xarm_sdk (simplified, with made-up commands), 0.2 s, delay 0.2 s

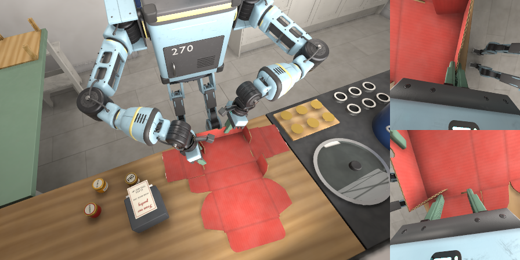R 496 -87 885, -1 33 -94, 100 -2 -2, 56. L 409 51 889, 1 -35 -94, -100 1 -1, 3. Base. Camera 866 -161 1629, -55 9 -83, 25 97 -6
right.set_servo_cartesian([496.3, -87.0, 885.2, -178.9, -19.3, 88.7])
right.set_gripper_position(430)
left.set_servo_cartesian([409.0, 51.4, 888.9, -179.3, -20.3, -90.7])
left.set_gripper_position(19)
base.move(0.0, 0.0, 0.0)

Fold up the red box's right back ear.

right.set_servo_cartesian([540.4, -131.6, 907.6, -167.4, -17.9, 59.7])
left.set_servo_cartesian([409.0, 51.0, 887.9, -179.5, -20.3, -90.7])
left.set_gripper_position(2)
base.move(0.0, -0.2, 0.0)
